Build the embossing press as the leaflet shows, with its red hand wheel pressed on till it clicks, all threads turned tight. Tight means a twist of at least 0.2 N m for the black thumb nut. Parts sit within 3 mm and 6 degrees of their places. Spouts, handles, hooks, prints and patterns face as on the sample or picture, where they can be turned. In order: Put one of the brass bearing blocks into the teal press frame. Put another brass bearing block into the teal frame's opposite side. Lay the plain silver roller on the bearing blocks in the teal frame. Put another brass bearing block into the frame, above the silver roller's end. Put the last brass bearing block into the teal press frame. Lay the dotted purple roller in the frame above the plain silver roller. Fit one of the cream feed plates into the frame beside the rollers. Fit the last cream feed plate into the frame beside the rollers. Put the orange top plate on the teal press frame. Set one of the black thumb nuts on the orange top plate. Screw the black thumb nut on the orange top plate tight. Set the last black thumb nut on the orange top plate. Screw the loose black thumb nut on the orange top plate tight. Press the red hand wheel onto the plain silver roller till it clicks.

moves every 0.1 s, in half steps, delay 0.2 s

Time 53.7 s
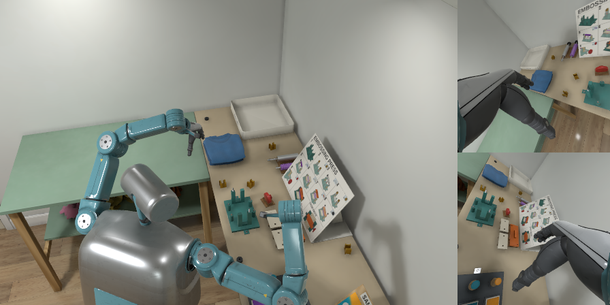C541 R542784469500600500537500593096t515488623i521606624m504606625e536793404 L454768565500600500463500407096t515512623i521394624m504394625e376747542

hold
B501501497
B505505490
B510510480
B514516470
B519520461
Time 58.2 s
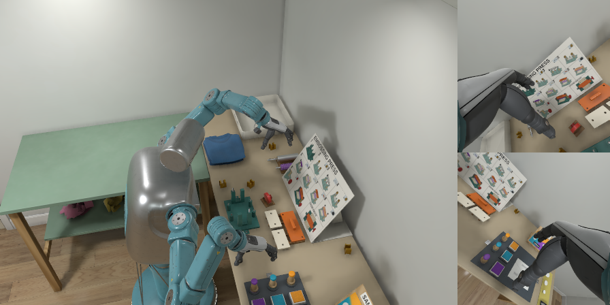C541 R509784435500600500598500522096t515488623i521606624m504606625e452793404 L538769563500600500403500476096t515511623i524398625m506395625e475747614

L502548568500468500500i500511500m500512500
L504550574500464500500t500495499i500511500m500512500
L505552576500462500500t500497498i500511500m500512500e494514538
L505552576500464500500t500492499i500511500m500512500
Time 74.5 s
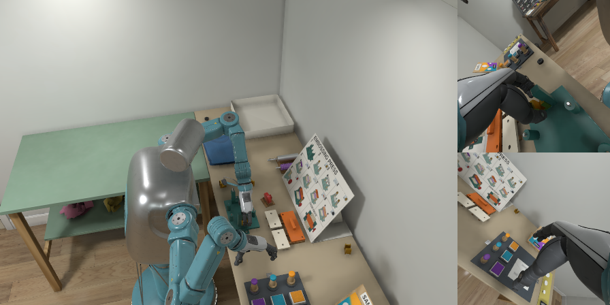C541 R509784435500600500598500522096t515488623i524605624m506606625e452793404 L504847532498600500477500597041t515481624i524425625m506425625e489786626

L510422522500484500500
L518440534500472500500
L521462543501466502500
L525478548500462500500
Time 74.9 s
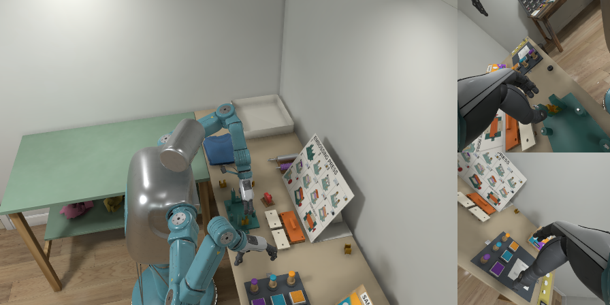C541 R509784435500600500598500522096t515488623i524605624m506606625e452793404 L505830535499600500471500596041t515481624i524425625m506425625e486776629

L525492548500462500500
L526500547500462500500
L526504547502462499500
L525504548502462499500
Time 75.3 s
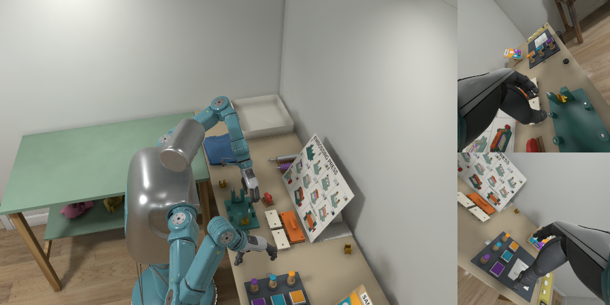C541 R509784435500600500598500522096t515488623i524605624m506606625e452793404 L510824544498600499447500585041t515481624i524425625m506425625e480771635

L525504548500462500500e479486519
L525504548500462500500
L525504548502462499500
L525504548502462499500
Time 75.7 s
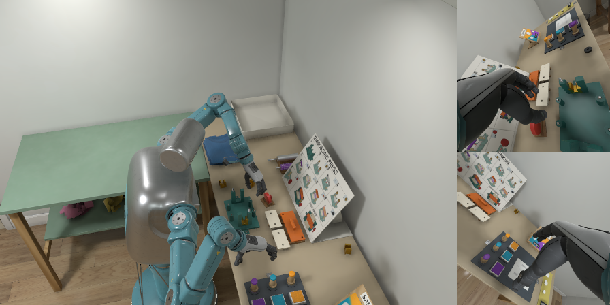C541 R509784435500600500598500522096t515488623i524605624m506606625e452793404 L516825555499600499425500566041t515481624i524425625m506425625e475769640

L524504547500462500500
L525504548500460500500
L525504548500460500500
L525504548500462500500
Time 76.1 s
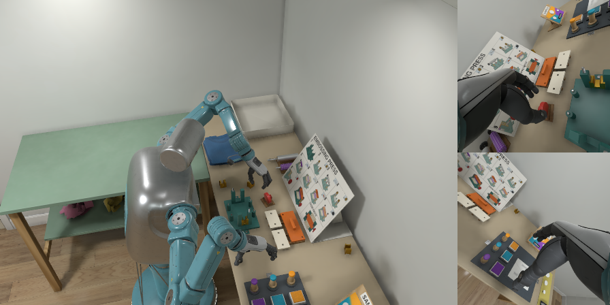C541 R509784435500600500598500522096t515488623i524605624m506606625e452793404 L521826565499600499410500543041t515481624i524425625m506425625e472768644

L525504548500462500500e492494506
L525504548499462498500
L525502546499462498500
L525504548499462498500
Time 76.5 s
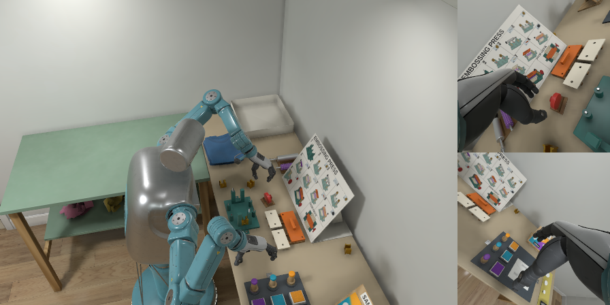C541 R509784435500600500598500522096t515488623i524605624m506606625e452793404 L526827575499600498401499515041t515481624i524425625m506425625e470768646

L525504548497462499500
L525504548497462499500
L525504548497462499500e498498501
L524504547496462498500
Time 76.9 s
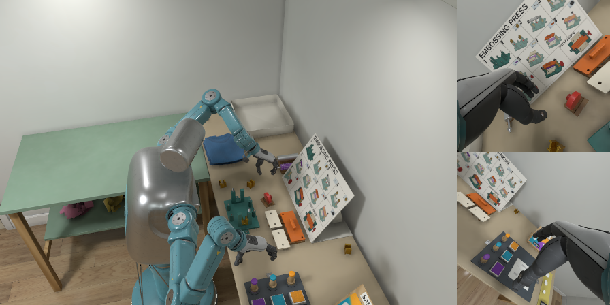C541 R509784435500600500598500522096t515488623i524605624m506606625e452793404 L531828584501600497401500490041t515481624i524425625m506425625e469768647

L524504547496462498500
L522506548496462498500
L525504548494462499500
L525504548494462499500
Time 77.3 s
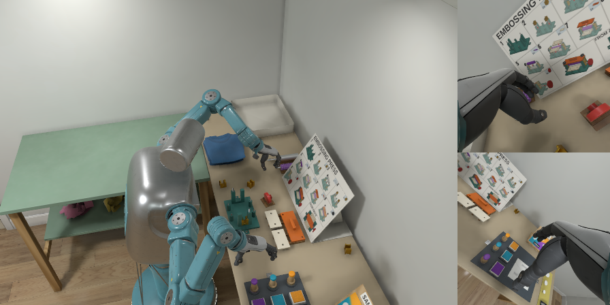C541 R509784435500600500598500522096t515488623i524605624m506606625e452793404 L537829596503600494409500459041t515481624i524425625m506425625e469769647

L524504547496462498500
L524504547496462498500e506500494
L524504547493464497500e505502497
L522502548493464497500e505504497
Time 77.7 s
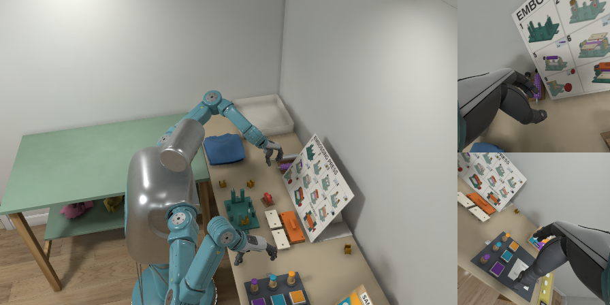C541 R509784435500600500598500522096t515488623i524605624m506606625e452793404 L542830606506599491424499435041t515481624i524425625m506425625e470771647

L522504548493462497500
L524504547493462497500
L524504547493462497500
L524504547495462496500
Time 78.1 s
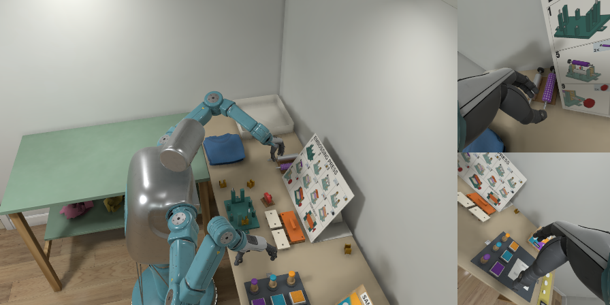C541 R509784435500600500598500522096t515488623i524605624m506606625e452793404 L547830616511599488445496417041t515481624i524425625m506425625e471772647

L523504545495462496500
L521506546493462497500
L524504547493464497500
L524504547493464497500e515504483
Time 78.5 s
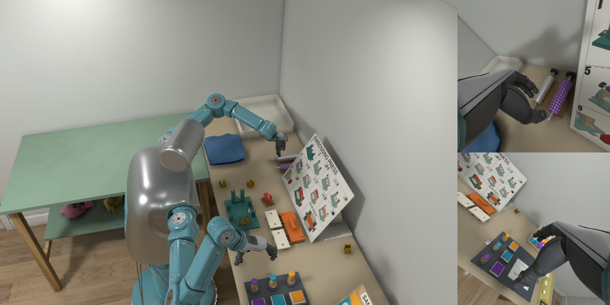C541 R509784435500600500598500522096t515488623i524605624m506606625e452793404 L552831626516598488470493405041t515481624i524425625m506425625e474774645

L524504547492462496500
L523502545494462494500
L520504542495466496500
L517504532496474498500
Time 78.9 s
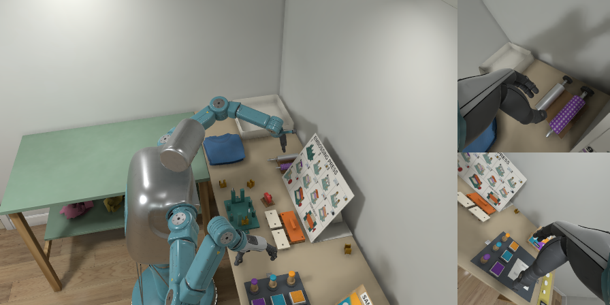C541 R509784435500600500598500522096t515488623i524605624m506606625e452793404 L558832636522597487497488401041t515481624i524425625m506425625e477776642

L510502522497482499500
L504500509
hold
hold
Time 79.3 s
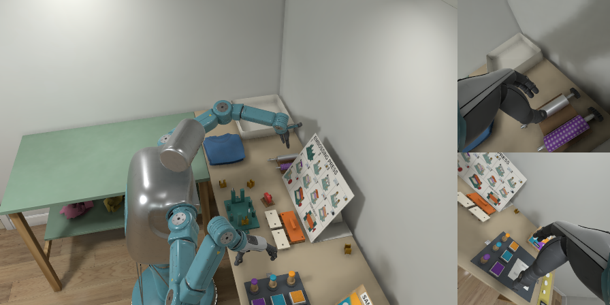C541 R509784435500600500598500522096t515488623i524605624m506606625e452793404 L561833643526596489517484403041t515481624i524425625m506425625e481779638

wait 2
R500502500
R502506499503502501500
R502508499504504502500
R503508501504504502500e502508499
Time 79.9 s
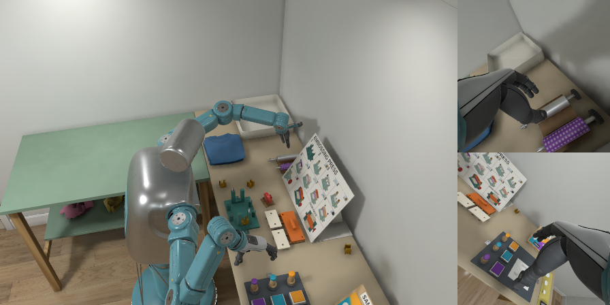C541 R509784435500600500598500522096t515488623i524605624m506606625e452793404 L561833644526596489517484403041t515481624i524425625m506425625e481779638

R503510501504506502500e507510500
R504512499504506502500e503508501
R504514499504506502500e502512499
R506516501507508503500e502516499
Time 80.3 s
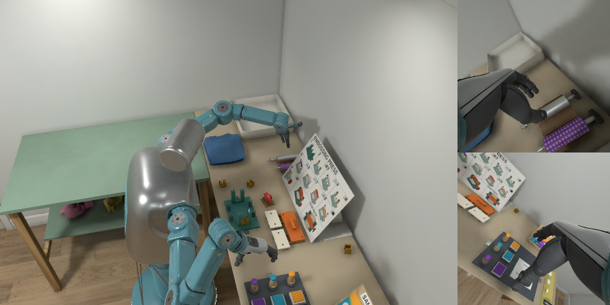C541 R510786435499600503598501519096t515488623i524605624m506606625e452795404 L561832644526596489517484403041t515481624i524425625m506425625e481779638

R507518503507508503500e500512500
R507520503508508504500e500514500
R508522504509508503500e503518501 Le500502500
R509524506509508503500e505522504
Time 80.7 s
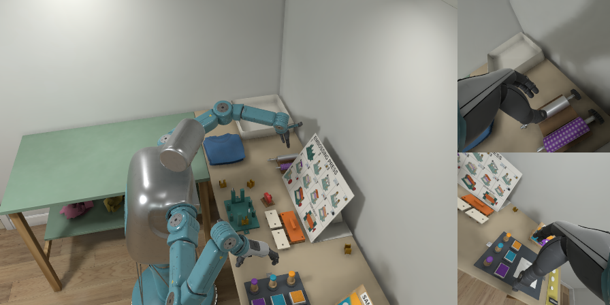C541 R511789435497600507599502513096t515488623i524605624m506606625e452797404 L561833643526596489517484403041t515481624i524425625m506425625e481779638

R510524508509508503500e505518504
R512528511511508505500e508524504
R514528514511508505500e509524503
R514528517511506505500e509524503
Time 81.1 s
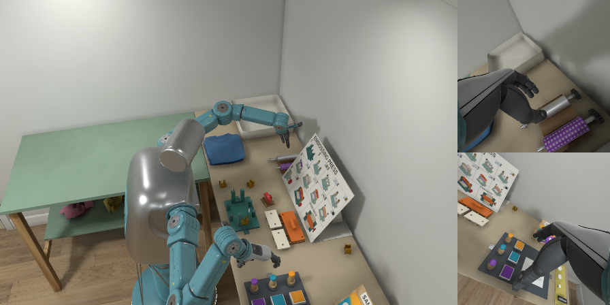C541 R512794437494599514600505508096t515488623i524605624m506606625e453801404 L561833643526596489517484403041t515481624i524425625m506425625e481780638

R516528521512506507500e512524504
R517528525513506506500e516526506
R517528529513506506500e519528507
R519528533511504505500e528526510
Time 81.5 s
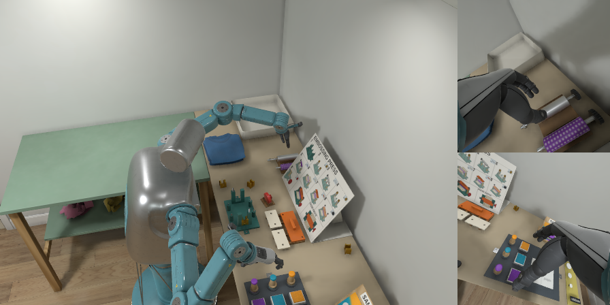C541 R516800441491597523600508503096t515488623i524605624m506606625e455806405 L561832643526596489517484403041t515481624i524425625m506425625e481779638

R520528537511502505500e529524512
R519526543511502505500e529522512
R519524547509502506500e535520513
R520520552509500506500e538518513
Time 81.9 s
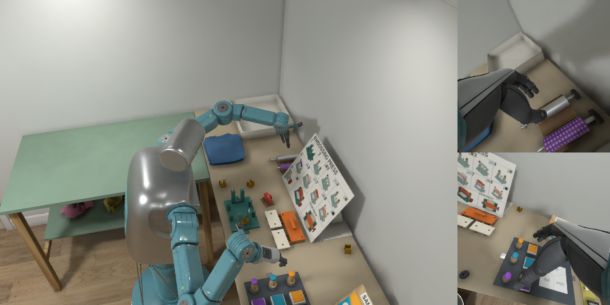C541 R519806448488594531599512501096t515488623i524605624m506606625e460812407 L561832644526596489517484403041t515481624i524425625m506425625e481779638

R519518554508498504500e536514515
R517516558507498503500e537512516 L500500500
R515514562507496503500e541510518
R513512563505496504500e544506519
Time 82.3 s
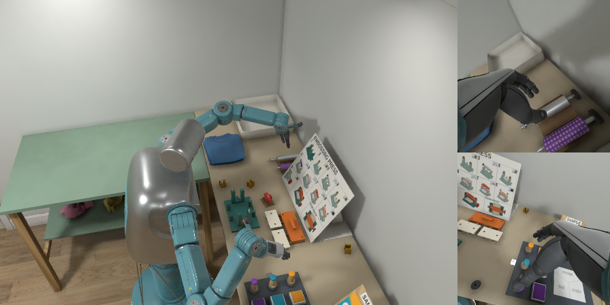C541 R523810459484592537599516502096t515488623i524605624m506606625e468815409 L561833643526596489517484403041t515481624i524425625m506425625e481779638

R511510564502496503500e547500520
R510506565501496502500e548496521
R507504565500494500500e545492521
R503504563497494499500
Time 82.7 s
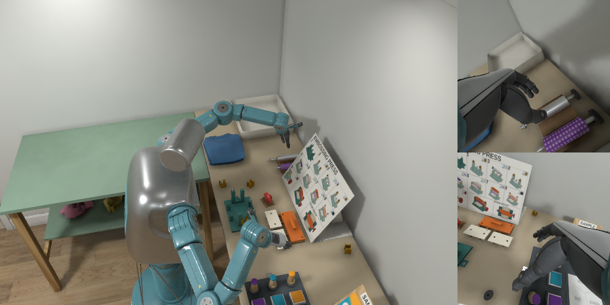C541 R526813473481590539598519505096t515488623i524605624m506606625e477816413 L561833644526596489517484403041t515481624i524425625m506425625e481779638

R501504559496496501500e539482520
R500502558494496499500e539478520
R498502554493496497500e537474519
R497504550493498497500e534470518
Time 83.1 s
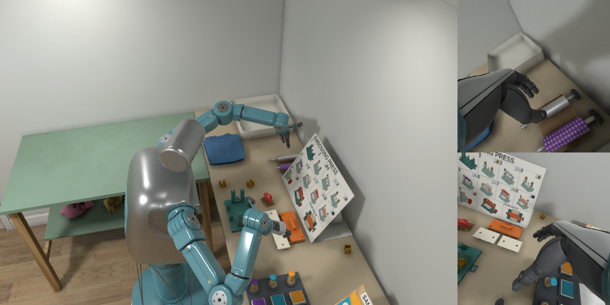C541 R527814486479591536598520508096t515488623i524605624m506606625e486813418 L561833643526596489517484403041t515481624i524425625m506425625e481779638

R495502544491498497500e530466516
R494504538491498497500e526466514
R494504535489500495500e523462513
R495506529489500495500e519462511
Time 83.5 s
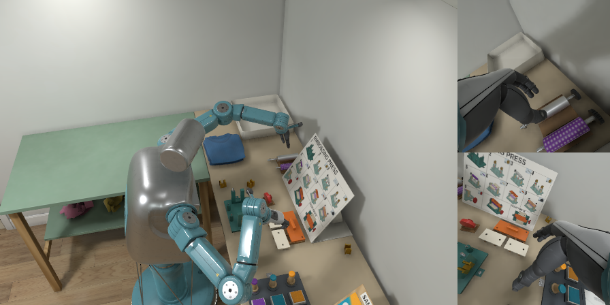C541 R526814496480593530598518509096t515488623i524605624m506606625e494807422 L561833643526596489517484403041t515481624i524425625m506425625e481779638

R495504522488502493500e515458512
R495506518488502493500e513458513
R497506514488504493500e511460509
R498508508488504493500e508464509
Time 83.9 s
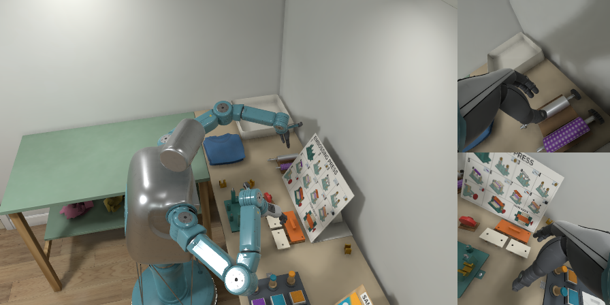C541 R525816502484596522599515507096t515488623i524605624m506606625e499798425 L561833644526596489517484403041t515481624i524425625m506425625e481779638

R501506504488504493500e504462507
R499504503489506495500e503458508
R500504500489506495500e502462506
R502504496491506494500e498466504
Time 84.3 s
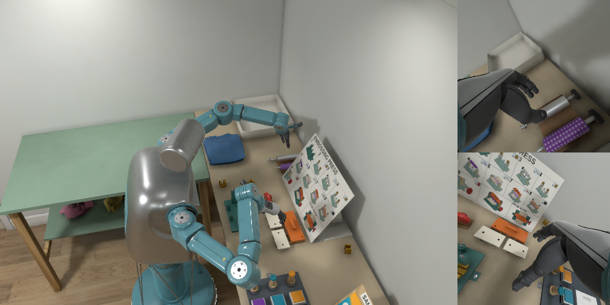C541 R525817504489598514599510503096t515488623i524605624m506606625e501790427 L561833644526596489517484403041t515481624i524425625m506425625e481779638

R503504493491506494500e497470502
R502502492491506494500e497472502
R502502492494506494500e496474501
R503504493494506494500
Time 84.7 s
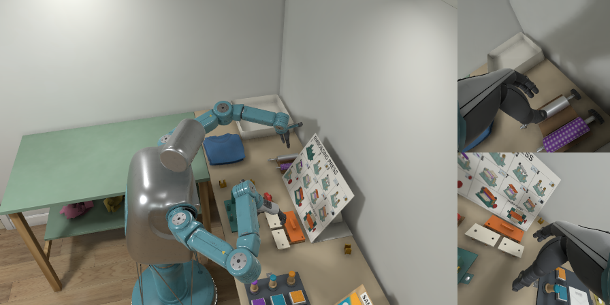C541 R526818503494600507600506498096t515488623i524605624m506606625e500782428 L561833644526596489517484403041t515481624i524425625m506425625e481779638

R503502493495504496500e495482503
R502502492495504496500
R502500492496504498500e495484503
R501500494496504498500e496482501
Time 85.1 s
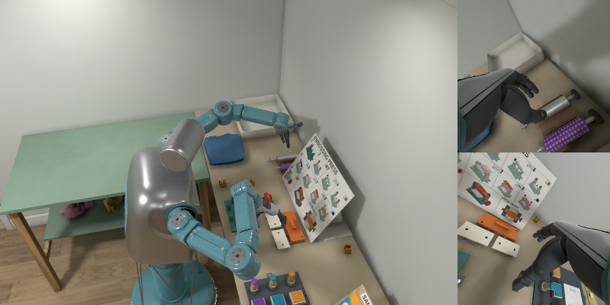C541 R526819502498600503600502494096t515488623i524605624m506606625e500778429 L561833643526596489517484403041t515481624i524425625m506425625e481780638

R501500497
R501502497
hold
hold
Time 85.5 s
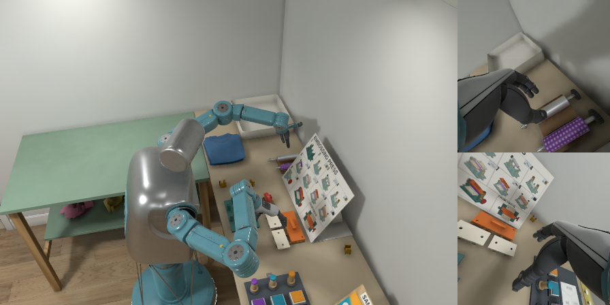C541 R527819500500600500600500491096t515488623i524605624m506606625e499775429 L561833643526596489517484403041t515481624i524425625m506425625e481779638

hold
hold
R512502499t500503501i500493501m500496500
R525506498502500499500t500509501i500487501m500491500
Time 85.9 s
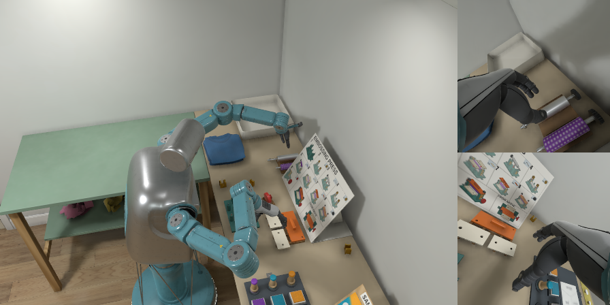C541 R527819500500600500600500491096t515488623i524605624m506606625e499775429 L561833644526596489517484403041t515481624i524425625m506425625e481779638

R546512493504500499500t500511501i500486501m500488500
R565518493506500498500t500512500i500489500m500488500
R583524491506500498500t500511500i500489500m500488500
R594526490509500499500t500512500i500489500m500488500e504520499
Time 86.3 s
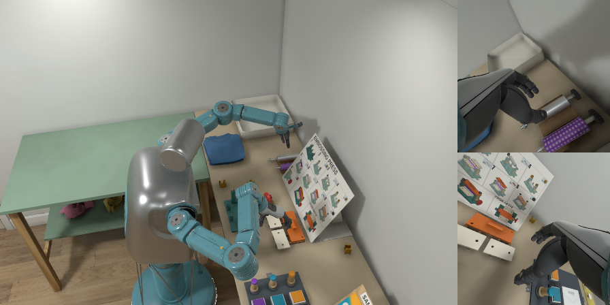C541 R534821499500600502600500491081t515498624i524591626m506596625e499777428 L561833644526596489517484403041t515481624i524425625m506425625e481779638

R599528490509500499500t500513500i500489500m500488500e508516504
R600526489509500496500t500512500i500488500m500488500e511514509
R599526490509500496500t500511500i500495500m500488500
R599528490511500498500t500509500i500495500m500495500
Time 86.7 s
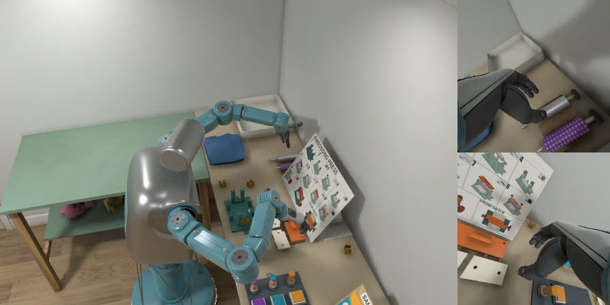C541 R554826498500600508600501491052t515512624i524578626m506581625e500782428 L561833644526596489517484403041t515481624i524425625m506425625e481779638

R600530491509500499500t500502500m500496500
R602526490508500497500t500503500
R600524491509500496500t500506499i499495499m500495499
R600526491509500496500t500501500i500499500m500499500e532514541
